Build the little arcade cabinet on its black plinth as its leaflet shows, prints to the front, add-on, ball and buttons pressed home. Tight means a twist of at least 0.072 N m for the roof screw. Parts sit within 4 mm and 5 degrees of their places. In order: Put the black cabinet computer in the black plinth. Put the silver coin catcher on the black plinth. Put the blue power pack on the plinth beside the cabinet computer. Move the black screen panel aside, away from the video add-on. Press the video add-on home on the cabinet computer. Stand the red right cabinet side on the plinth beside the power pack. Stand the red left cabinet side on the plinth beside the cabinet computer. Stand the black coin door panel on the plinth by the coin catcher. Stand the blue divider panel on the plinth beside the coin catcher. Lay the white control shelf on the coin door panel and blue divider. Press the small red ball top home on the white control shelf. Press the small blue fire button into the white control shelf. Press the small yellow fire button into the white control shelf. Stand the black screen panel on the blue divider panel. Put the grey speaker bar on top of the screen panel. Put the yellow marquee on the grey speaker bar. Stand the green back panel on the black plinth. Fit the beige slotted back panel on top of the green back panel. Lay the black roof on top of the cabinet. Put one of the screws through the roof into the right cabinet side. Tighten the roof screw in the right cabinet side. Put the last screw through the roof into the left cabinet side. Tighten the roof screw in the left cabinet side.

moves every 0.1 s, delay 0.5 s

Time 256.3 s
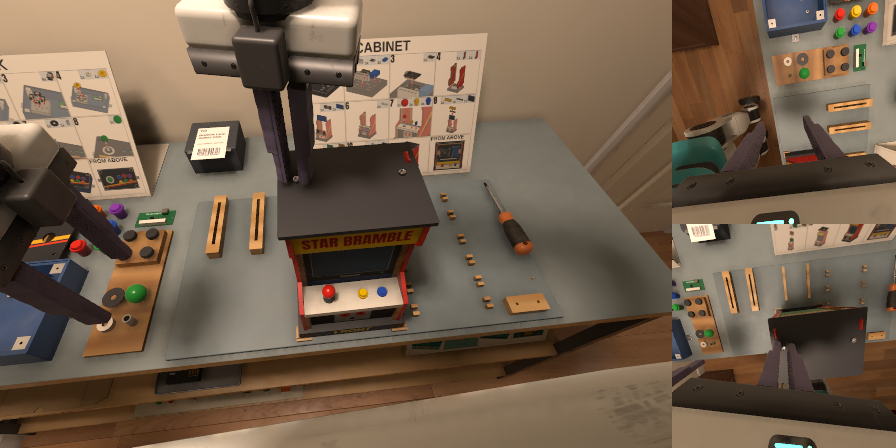C553 R488562314500600500600500496013e561486298 L434581288500600500490500599070e374502244 E492554

R500500500500443499500
R500500499500443500500e500512506
R500501500500442500500
R500501500501442500500e499512505
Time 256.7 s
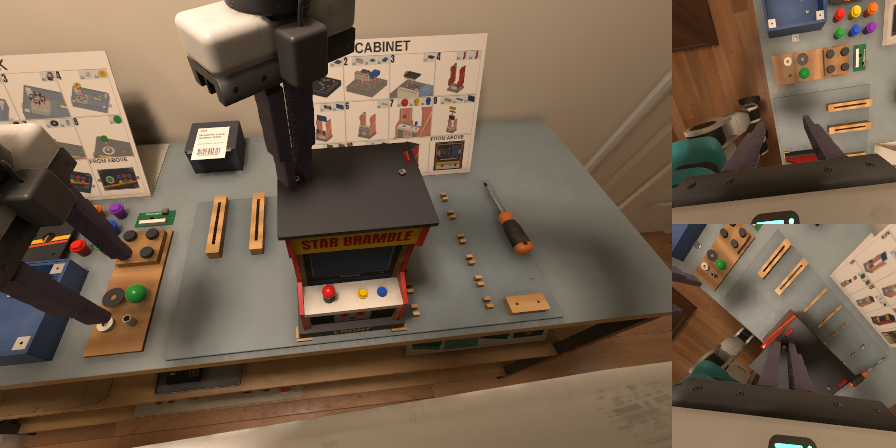C553 R488563314499600500567500574013e563493302 L434581288500600500490500599070e374502244 E492554

R500500500501442500500
R500500500500442500500e499510504
R500500500500443500500
R500500500500443500500
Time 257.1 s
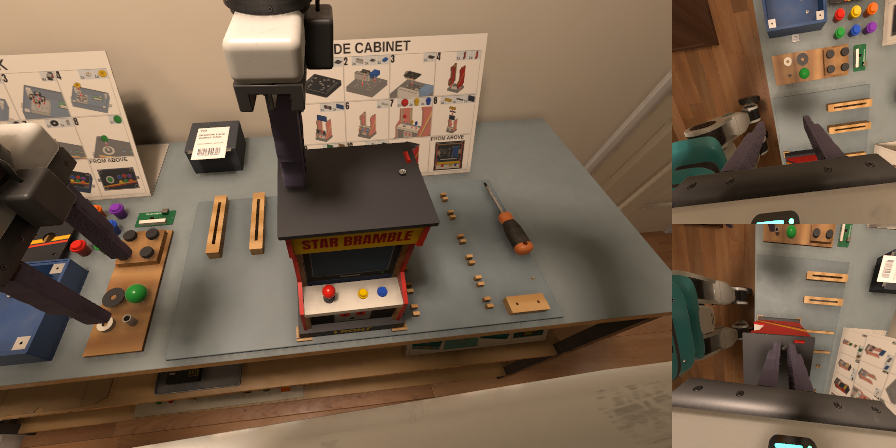C553 R488562314500600500486500599013e563499305 L434581288500600500490500599070e374502244 E492554

R500500500500442500500e498508503
R499500500500442500500
R500502500501442500500
R500504500500446500486
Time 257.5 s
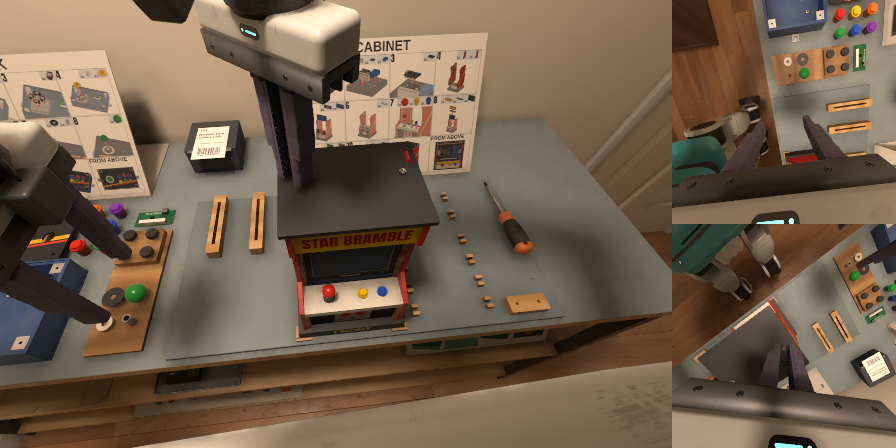C553 R488562314500600500414500551013e562504308 L434580288500600500490500599070e374502244 E492554

R500502500500467500500e499504501
R500501500500489500500
hold
hold
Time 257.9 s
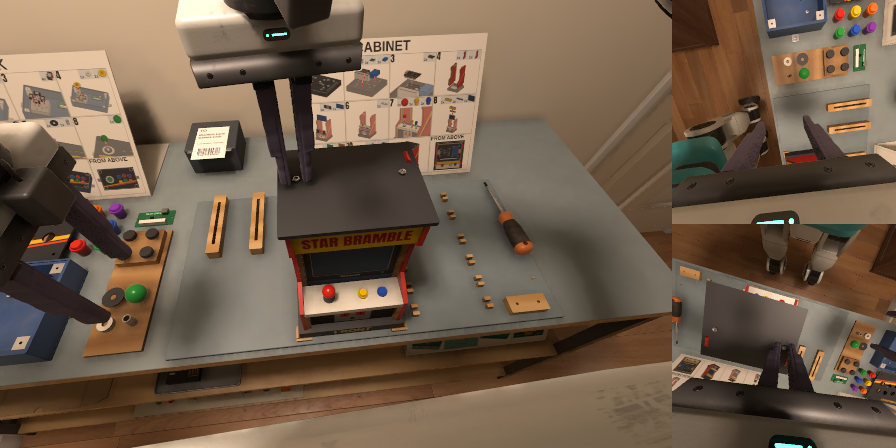C553 R488562314500600500406500467013e562509309 L434581288500600500490500599070e374502244 E492554

R500500500
hold
hold
R500500500500524500500
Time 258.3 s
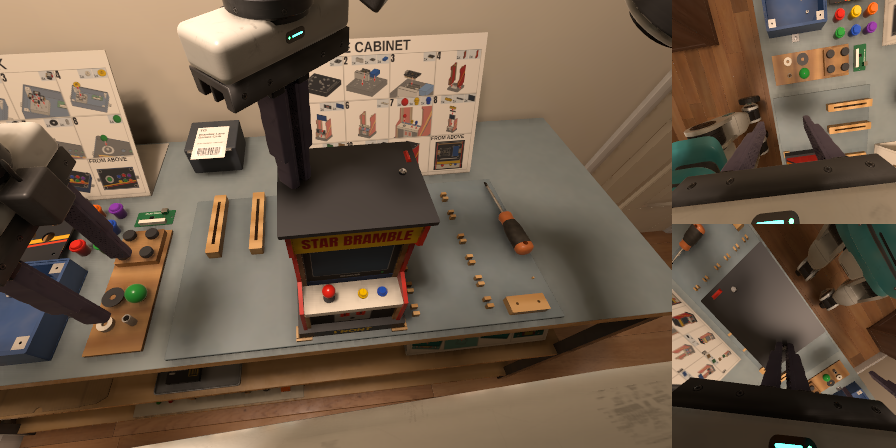C553 R488563314500600500435500424007e561511310 L434580288500600500490500599070e374502244 E492554

R500500500500549500500
R500500500500557500500e502490497
R500500499500557500500
R500500499500558500500e501490497
R500500500500558500500
R500500500500558500500e501488496
